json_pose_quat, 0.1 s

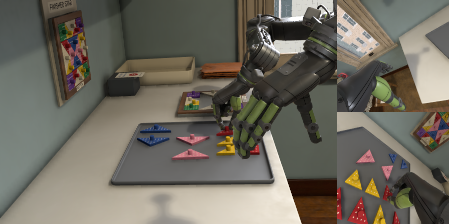R 452 -189 797, 0 0 -100, 95 -32 0, 0, tips 15 36 125, 16 58 126, 6 44 69, -10 40 61, -21 39 56. L 498 317 971, 0 0 -100, -100 0 0, 96, tips 15 12 123, 21 -106 124, 4 -106 125, -13 -107 122, -28 -104 102. Base. Camera 709 846 1223, -8 -94 -33, -99 11 -8
{"right": {"position": [0.452, -0.189, 0.797], "rotation": [0.000, -0.811, -0.585, 0.000], "gripper": 0.000, "thumb": [0.015, 0.036, 0.125], "index": [0.016, 0.058, 0.126], "middle": [0.006, 0.044, 0.069], "ring": [-0.010, 0.040, 0.061], "little": [-0.021, 0.039, 0.056]}, "left": {"position": [0.498, 0.317, 0.971], "rotation": [0.002, 0.707, -0.707, 0.000], "gripper": 0.096, "thumb": [0.015, 0.012, 0.123], "index": [0.021, -0.106, 0.124], "middle": [0.004, -0.106, 0.125], "ring": [-0.013, -0.107, 0.122], "little": [-0.028, -0.104, 0.102]}, "base": [0.000, 0.000, 0.000]}

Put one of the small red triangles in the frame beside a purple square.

{"right": {"position": [0.453, -0.198, 0.817], "rotation": [0.000, -0.798, -0.603, 0.001], "thumb": [0.016, 0.045, 0.122], "index": [0.017, 0.049, 0.124], "middle": [0.006, 0.044, 0.068], "ring": [-0.010, 0.040, 0.059], "little": [-0.021, 0.040, 0.054]}, "left": {"rotation": [0.001, 0.707, -0.707, 0.000]}}
